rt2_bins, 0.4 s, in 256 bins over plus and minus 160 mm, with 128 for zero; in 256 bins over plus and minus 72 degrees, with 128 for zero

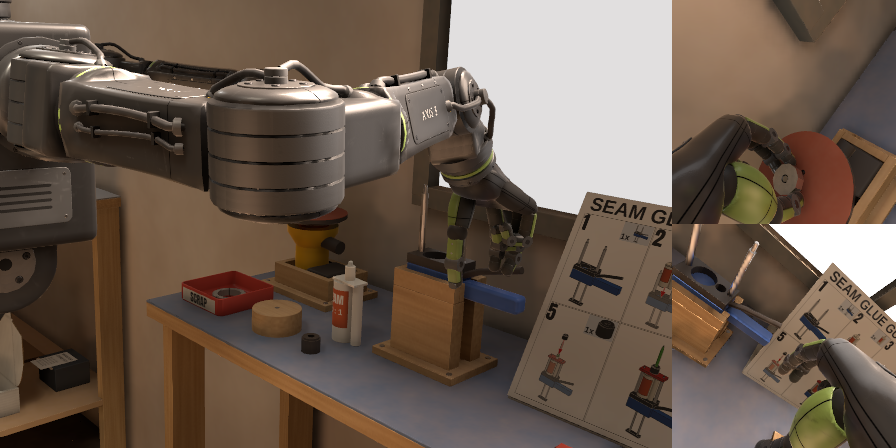R 458 -387 206, 1 0 -100, 99 12 1, 70, tips 15 4 125, 24 89 125, 6 90 126, -10 40 66, -22 39 60. L 597 153 166, 0 1 -100, -96 28 0, 24, tips 16 -27 124, 24 -66 125, 6 -66 125, -10 -40 57, -21 -40 52. Base. Camera -193 -981 465, 58 78 -24, 81 -59 4

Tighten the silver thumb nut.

0 128 128 128 128 128 128 67 128 128 128 128 128 128 128 128 128 128 128 128 128 128 128 128 128 127 129 128 68 232 127 128 128 128 128 128 128 128 128 128 127 127 128 127 127 128 128 128
